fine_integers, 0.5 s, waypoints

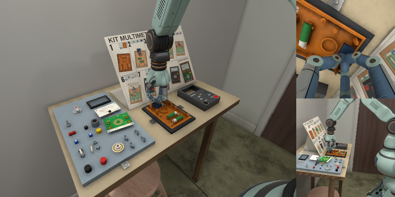R 499 -49 19, 0 0 -100, 99 13 0, 0, tips 0 -7 142, 4 2 141, -6 2 141. Camera 33 255 399, 73 -40 -55, -49 -87 -1
49874,-4868,1894,-20678,-23589,12,0,0,-685,14226,441,226,14108,-555,159,14145

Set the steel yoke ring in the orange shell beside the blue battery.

49763,-4669,3136,-20669,-23582,16,2525,0,1335,12848,-2056,-1162,11915,2047,-1126,11949
